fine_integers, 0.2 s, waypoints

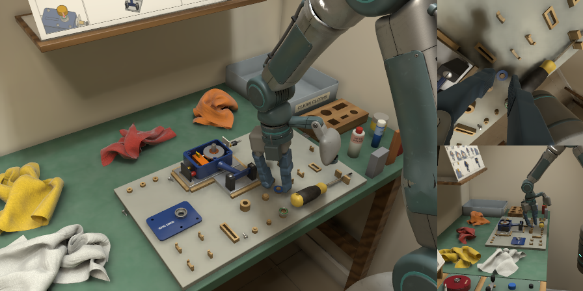R 435 -148 46, -21 -8 -97, -89 -39 22, 29. Base. Camera 13 436 695, 59 -53 -60, -66 -75 0
43524,-14843,4590,24656,-16193,-1892,2940,0,0,0

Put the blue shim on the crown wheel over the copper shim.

43587,-14806,3363,24657,-16183,-1892,2940,2,4,1
